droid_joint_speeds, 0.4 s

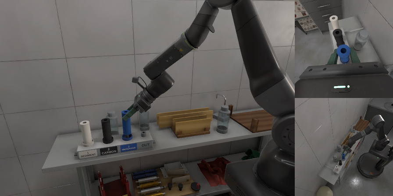R joints -42 38 88 68 29 88, 440 451 160, 13 73 -67, 98 -18 0, 37. Torso joints 463. Base. Camera -279 491 500, 92 -18 -34, -20 -98 -3

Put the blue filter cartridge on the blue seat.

[0.00, 0.00, 0.02, 0.01, -0.01, -0.01, 0.74, 0.000, 0.000, 0.000, 0.000]
